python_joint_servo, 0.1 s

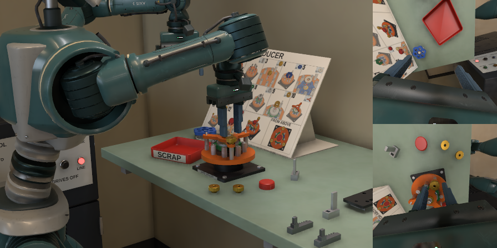R joints 106 15 -106 93 -75 77 150, 444 -10 128, 1 0 -100, -97 -25 -1, 35. L joints 128 60 -118 102 -71 92 -67, 439 319 223, 0 0 -100, -97 26 0, 110. Torso joints 390. Base. Camera -191 -1375 554, 34 90 -26, 93 -36 -4
right.servo_j([1.854, 0.256, -1.853, 1.623, -1.313, 1.348, 2.618])
right.gripper.move(0.035)
left.servo_j([2.238, 1.043, -2.060, 1.779, -1.240, 1.604, -1.173])
left.gripper.move(0.110)
torso.move(0.390)
base.move(0.000, 0.000, 0.000)

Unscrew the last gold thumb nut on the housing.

right.servo_j([1.846, 0.255, -1.859, 1.623, -1.321, 1.339, 2.629])
